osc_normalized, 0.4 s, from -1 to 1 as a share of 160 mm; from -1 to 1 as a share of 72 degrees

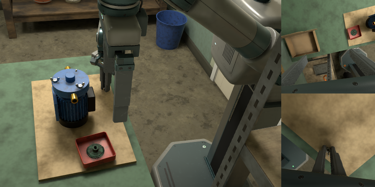R 552 -156 845, 0 0 -100, 64 -77 0, 13. L 620 451 1374, 0 0 -100, 0 -100 0, 128. Camera 698 886 1761, -21 -72 -66, -97 20 9

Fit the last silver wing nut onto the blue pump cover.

[0.000, 0.001, 0.118, 0.000, 0.000, 0.000, 0.99, 0.000, 0.000, 0.000, 0.000, 0.000, 0.000, -1.00]
